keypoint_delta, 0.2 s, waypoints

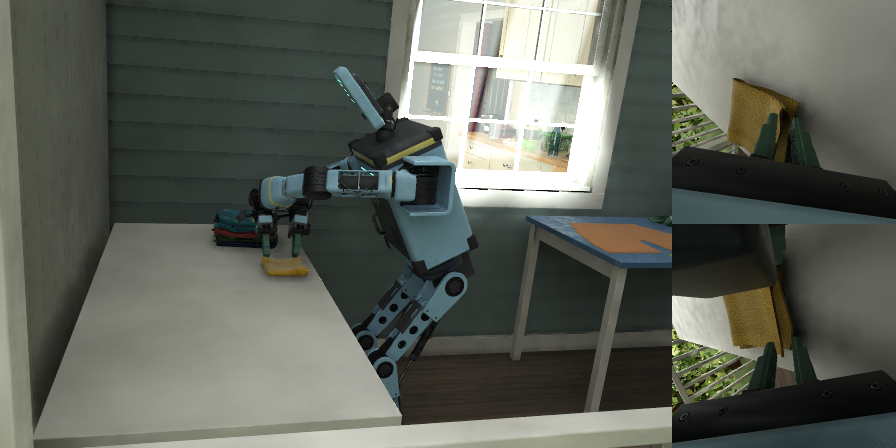R -92 673 2110, 2 78 -62, -22 61 76, 20. L -191 673 2082, 19 79 -58, -17 61 77, 18. Base. Camera 1514, 2 26 97, 100 -8 0

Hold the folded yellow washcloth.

R505484507497509507496510518 L503483498494512523497510510 B500500500
